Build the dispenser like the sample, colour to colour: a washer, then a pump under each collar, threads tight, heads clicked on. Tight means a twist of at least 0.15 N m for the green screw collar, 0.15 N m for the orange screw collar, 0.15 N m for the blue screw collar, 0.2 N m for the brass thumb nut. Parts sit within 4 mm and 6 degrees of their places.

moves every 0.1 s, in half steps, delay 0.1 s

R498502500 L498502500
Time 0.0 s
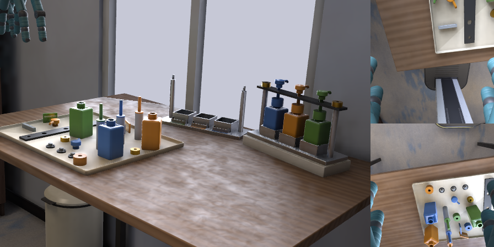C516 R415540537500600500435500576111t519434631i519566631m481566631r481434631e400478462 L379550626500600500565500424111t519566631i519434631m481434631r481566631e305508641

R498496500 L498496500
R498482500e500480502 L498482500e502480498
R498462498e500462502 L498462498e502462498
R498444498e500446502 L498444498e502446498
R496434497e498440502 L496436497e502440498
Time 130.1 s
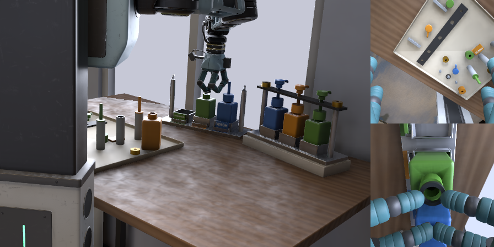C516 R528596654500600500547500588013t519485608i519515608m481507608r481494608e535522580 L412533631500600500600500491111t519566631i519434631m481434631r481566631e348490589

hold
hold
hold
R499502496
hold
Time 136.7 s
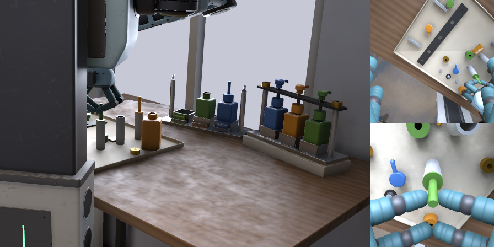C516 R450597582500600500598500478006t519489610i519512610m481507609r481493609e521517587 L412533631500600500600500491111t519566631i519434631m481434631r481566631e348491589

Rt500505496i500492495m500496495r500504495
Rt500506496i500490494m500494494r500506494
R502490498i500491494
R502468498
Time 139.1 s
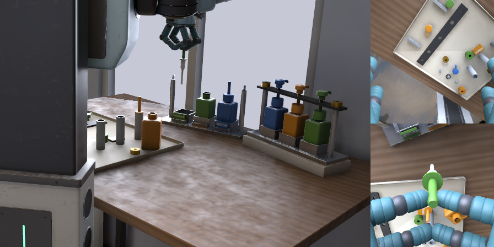C516 R505561638499600499566500425003t519491609i519511609m481506607r481494607e544505572 L412533631500600500600500491111t519566631i519434631m481434631r481566631e348491589

R600526599503532496500
R579536577503526496500
R551536549503518496500
R527526524
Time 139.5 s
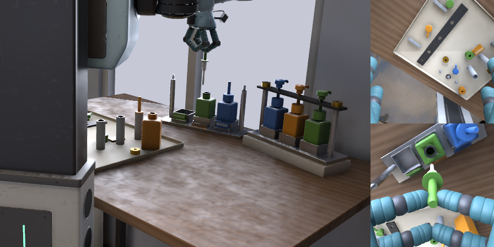C516 R518565652499600499554500416003t519491609i519511609m481506607r481494607e538508577 L412533631500600500600500491111t519566631i519434631m481434631r481566631e348491589

hold
Ri500493496m500496498r500504498
Rt500503498i500496497m500499499r500501499
Ri500496498m500499500r500501500
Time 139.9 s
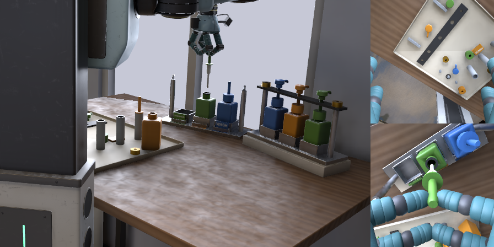C516 R520567653500600500552500415003t519491609i519511609m481506607r481494607e537509578 L412533631500600500600500491111t519566631i519434631m481434631r481566631e348491589

hold
hold
R496520497
R494540497498500498500
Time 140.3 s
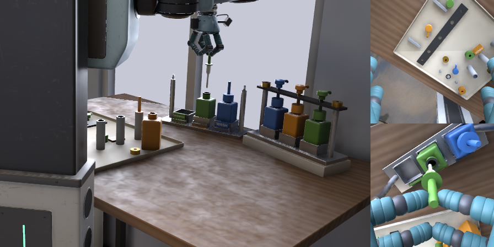C516 R520568653500600500552500415004t519491609i519511610m481507608r481493608e537509578 L412533631500600500600500491111t519566631i519434631m481434631r481566631e348491589

R494560497
R496568497
R498566498
R500560498
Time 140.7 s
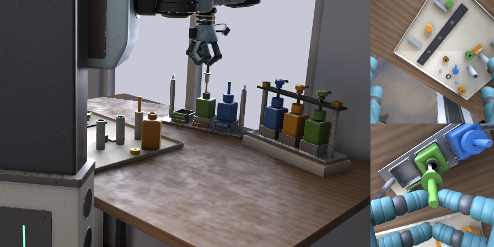C516 R519577653501600499552498415004t519491609i519511610m481507608r481493608e536513579 L412533631500600500600500491111t519566631i519434631m481434631r481566631e348491589

R500548498500500500500
R500540498
R498536498
R499534496
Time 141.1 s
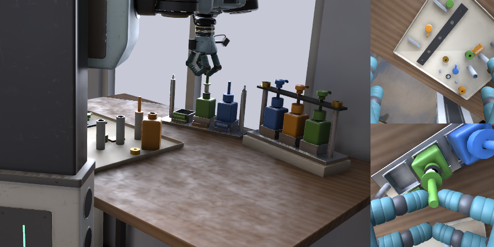C516 R519584653501600499552498415004t519491609i519511610m481507608r481493608e535516580 L412533631500600500600500491111t519566631i519434631m481434631r481566631e348491589

R499534496
R499532496
R498524498
hold
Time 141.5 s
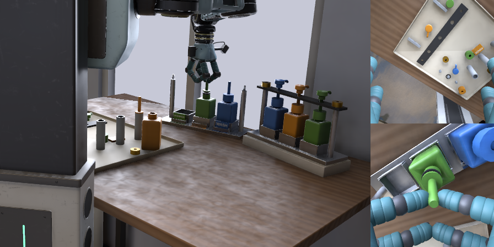C516 R519589653501600499552498415004t519491609i519511610m481507608r481493608e534518580 L412533631500600500600500491111t519566631i519434631m481434631r481566631e348491589

hold
hold
Rt500502499m500499499r500501499
Rt500496507i500501505m500505507r500496507
Rt500479520i500519519m500523521r500478521
